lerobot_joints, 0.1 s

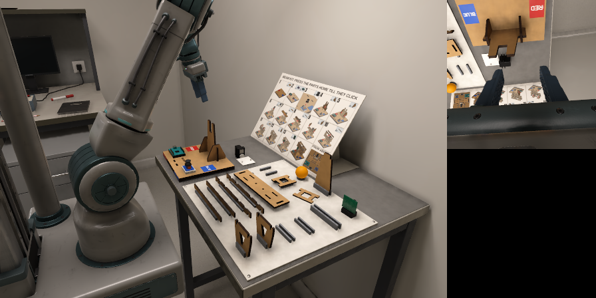R joints -7 32 64 95 -45 69 -97, 420 392 1098, 24 0 -97, 1 100 1, 50. Torso joints 528. Base. Camera 63 -554 1370, 38 82 -43, 90 -43 -1
{"j1.pos": -7.3, "j2.pos": 32.2, "j3.pos": 63.8, "j4.pos": 94.8, "j5.pos": -44.7, "j6.pos": 69.5, "j7.pos": -97.4, "grip.pos": 46, "t1.pos": 527.6, "forward.pos": 0.0, "left.pos": 0.0, "turn_left.pos": 0.0}

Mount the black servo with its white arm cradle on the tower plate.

{"j1.pos": -3.8, "j2.pos": 34.4, "j3.pos": 65.6, "j4.pos": 87.9, "j5.pos": -42.7, "j6.pos": 75.1, "j7.pos": -104.5, "grip.pos": 46, "t1.pos": 527.5, "forward.pos": -0.1, "left.pos": 0.0, "turn_left.pos": 0.0}
